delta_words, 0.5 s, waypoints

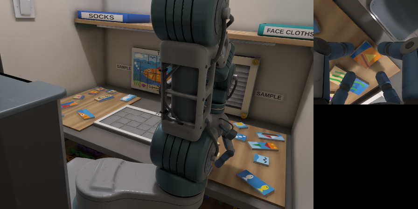R 172 401 588, 0 100 0, -88 0 47, 60, tips 0 -39 158, 40 0 158, 0 40 158, -40 0 158. Base. Camera 455, 2 37 93, 100 -6 0

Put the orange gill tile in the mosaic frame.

R left 1 down 23 away 3 close 1t500500500i499500500m500499500r501500500 B500500500
